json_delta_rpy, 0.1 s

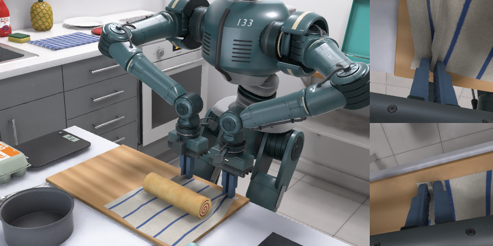R 338 48 25, 0 1 -100, 0 100 1, 9. L 337 195 25, 1 0 -100, 0 -100 0, 8. Base. Camera 1241 809 692, -70 -60 -40, -66 75 3

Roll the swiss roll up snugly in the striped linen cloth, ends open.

{"right": {"grip": 0.04}, "left": {"grip": 0.04}}
